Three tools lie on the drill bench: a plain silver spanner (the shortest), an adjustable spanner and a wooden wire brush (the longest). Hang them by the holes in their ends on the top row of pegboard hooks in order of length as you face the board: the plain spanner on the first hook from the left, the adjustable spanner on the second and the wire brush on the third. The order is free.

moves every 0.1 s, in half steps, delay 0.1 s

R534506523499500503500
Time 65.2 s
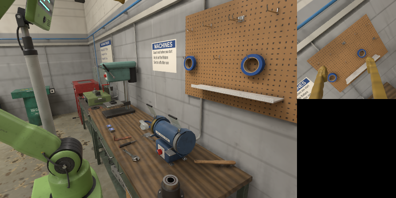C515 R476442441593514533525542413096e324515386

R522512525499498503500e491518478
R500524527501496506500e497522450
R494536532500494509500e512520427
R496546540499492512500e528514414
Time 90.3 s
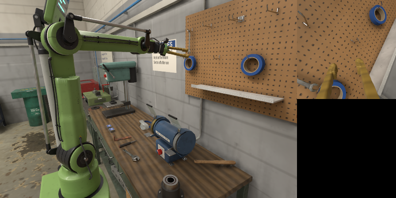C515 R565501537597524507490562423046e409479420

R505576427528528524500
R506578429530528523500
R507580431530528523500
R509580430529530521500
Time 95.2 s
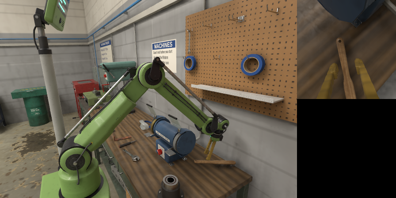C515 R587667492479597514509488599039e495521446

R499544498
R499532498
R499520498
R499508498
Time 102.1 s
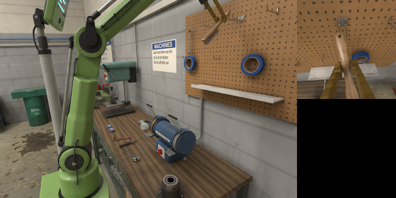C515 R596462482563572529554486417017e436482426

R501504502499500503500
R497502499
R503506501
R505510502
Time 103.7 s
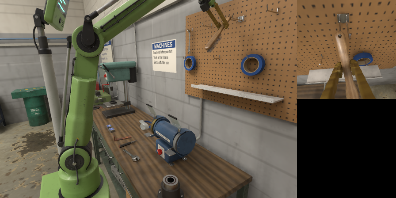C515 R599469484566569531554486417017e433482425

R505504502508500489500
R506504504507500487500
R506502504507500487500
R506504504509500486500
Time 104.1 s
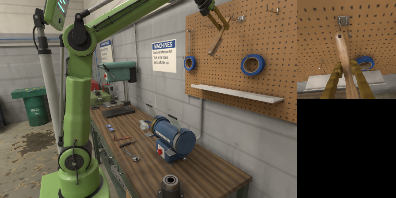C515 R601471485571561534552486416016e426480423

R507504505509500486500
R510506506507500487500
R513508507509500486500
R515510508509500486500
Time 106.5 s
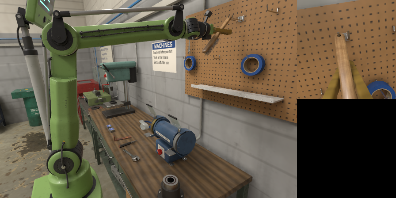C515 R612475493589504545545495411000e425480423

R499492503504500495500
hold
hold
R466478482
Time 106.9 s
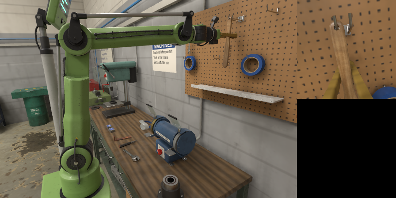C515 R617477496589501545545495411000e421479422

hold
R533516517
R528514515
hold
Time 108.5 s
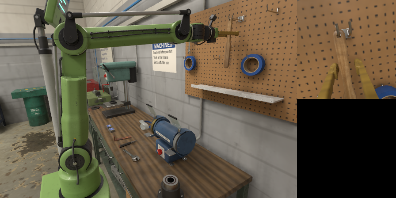C515 R618477497589502545545495411040e419479421

R487492493
hold
hold
R483494493505500502488
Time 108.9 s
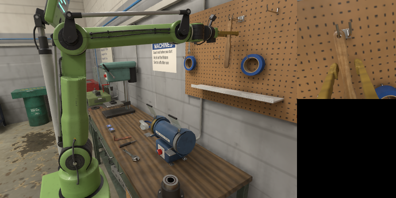C515 R617477496589502545545495411040e418479421

R473496491508500503500
R479498495505500502473
R491498496503500501500
R499498498
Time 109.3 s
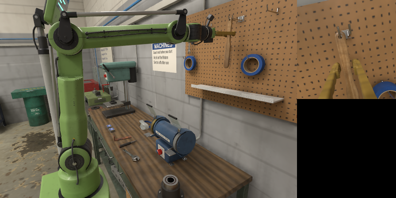C515 R613476495589501545545499411025e415479420

hold
hold
hold
R499496498
R503496501
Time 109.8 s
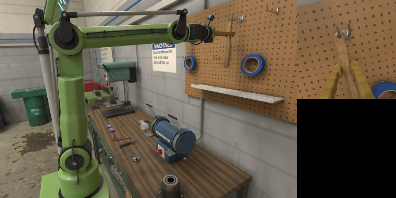C515 R613477495589502545545500411016e415479420

R509496504
R514496506
R515496508
R513498507
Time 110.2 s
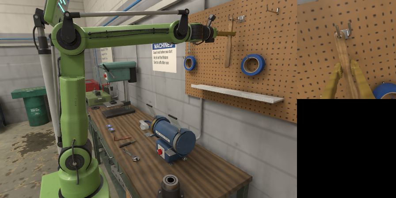C515 R616476496589502545545500411016e418479421

R508498503
hold
hold
hold
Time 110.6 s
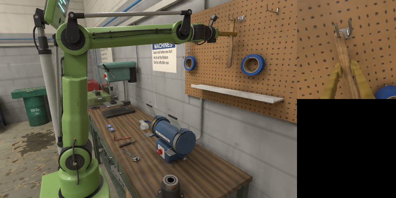C515 R618477498589502545545500411016e420479422

hold
R497496499
hold
R495494498
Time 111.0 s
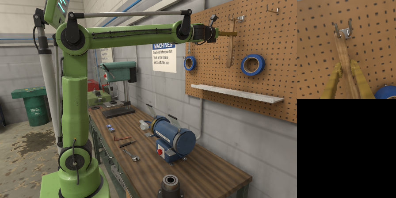C515 R618477498589502545545500411016e420479422

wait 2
R496496497
hold
R496496497500500500530
hold
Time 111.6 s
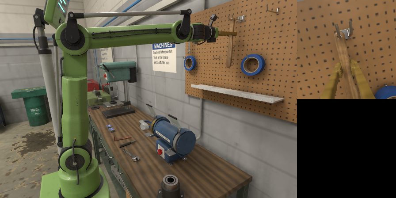C515 R618476498589502545545500411016e420479421

hold
hold
hold
hold
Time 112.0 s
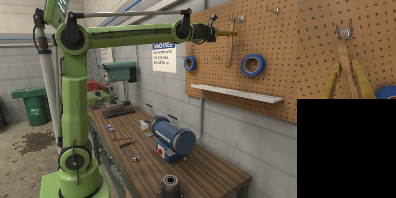C515 R618476498589502545545500411029e420479421

hold
hold
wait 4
R497498495
hold
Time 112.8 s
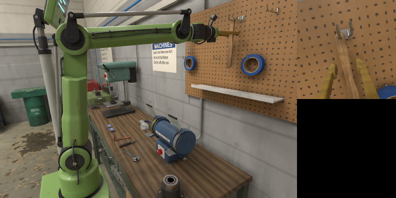C515 R618476498589502545545500411046e420479421

hold
hold
R474502493499498498500
R449508488497494499500
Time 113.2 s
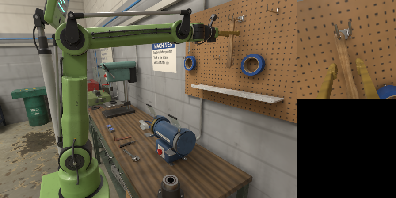C515 R618476497589502545545500411046e420479421

R421520496493486499500
R408538509487480497500
R407554521484476499500
R408560527480474501500
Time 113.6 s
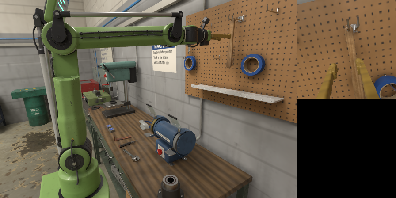C515 R604482497585503552552495415046e408479418

R413568531479472504500
R415572532479472504500
R418574529480474506500
R419576526479474507500
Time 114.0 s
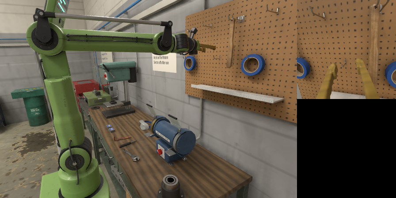C515 R585497504574512566567484428046e398479414

R421578525477474507500
R422580522478474509500
R421582518478476509500
R421582513478478509500
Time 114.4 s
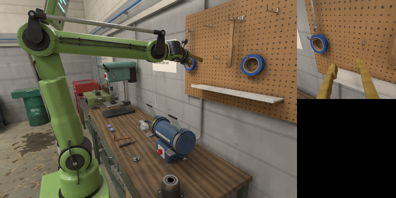C515 R569514510561526575580477444046e392479412

R421582512478478509500
R421582509477478512500
R422582506477478512500
R421582505476480510500
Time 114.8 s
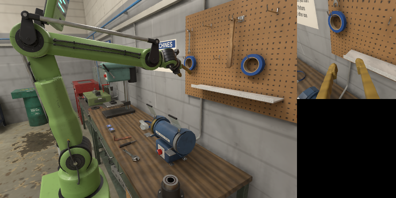C515 R552533512547541578588475460046e387480410

R420582503476480510500
R420580503477480512500
R421580500476480510500
R419580499476480510500
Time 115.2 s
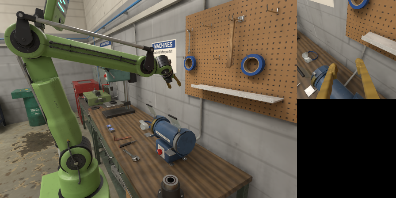C515 R536551513533557576594476477046e384481408

R416578498476482510500
R417578500476482510500
R416576503477480507500
R414574504477478507500
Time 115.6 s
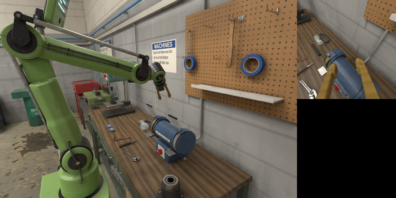C515 R519569513519571568598480494046e383481405

R413574506477478507500
R415574510479478507500
R415572514481478507500
R415570519483478506500
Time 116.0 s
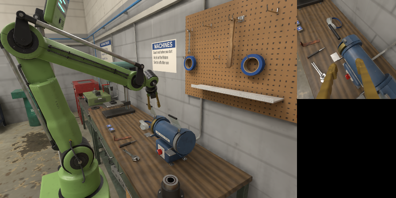C515 R501586515507582558598484512046e384481403

R415570523482476505500
R415570528484474504500
R417570531486474503500
R422570536488476504500
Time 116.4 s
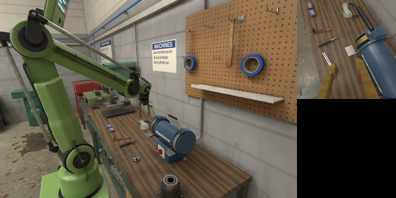C515 R484602520496588547595489530046e391480404

R423572538488476504500
R424574541488476504500
R427576542491476505500
R431580540491476505500
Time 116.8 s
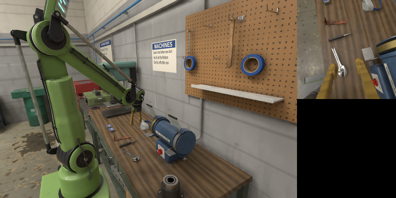C515 R468618527488592537588493546046e403479413

R439584538491478505500
R446584535493482504500
R461572525495488503500
R475552513496492502500
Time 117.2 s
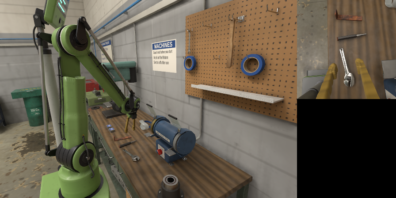C515 R455636535481594529580498560046e415480432

R489526505
hold
hold
R497496499
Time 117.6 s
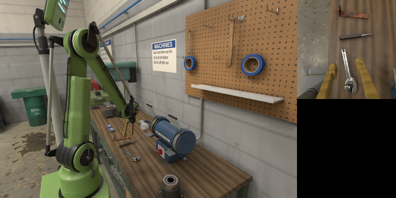C515 R452643537479594527578499562046e420482441

hold
hold
R498498501
hold
R498498501
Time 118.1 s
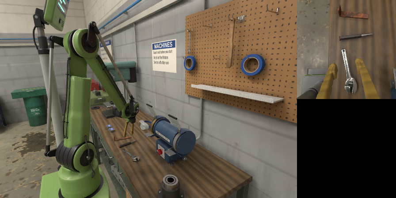C515 R452643537479594527578500562046e420482441

hold
hold
R498502501
R497514499e523526531
R497530499e521544527
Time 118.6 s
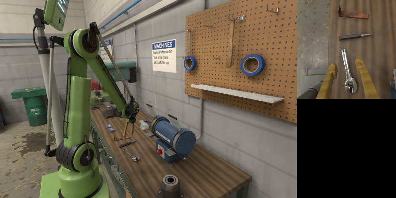C515 R452644537479594527578500562046e420482442

R497544499e523556531
R497550499e528558537
R498554501e530558541
R497546499e525554535
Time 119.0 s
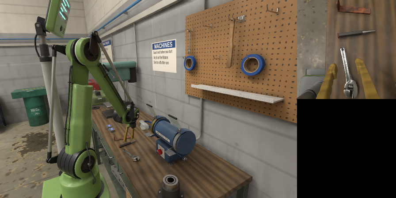C515 R452654537479594527578500562046e420491442

R497540499e522552529
R497536499e519550524
R497528499e516548519
R497514499e515534517
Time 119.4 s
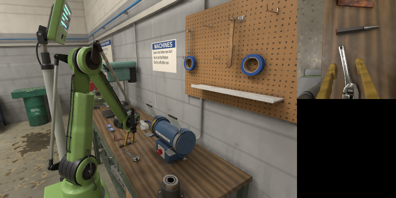C515 R452663537479594527578500562046e421500443

hold
hold
hold
hold
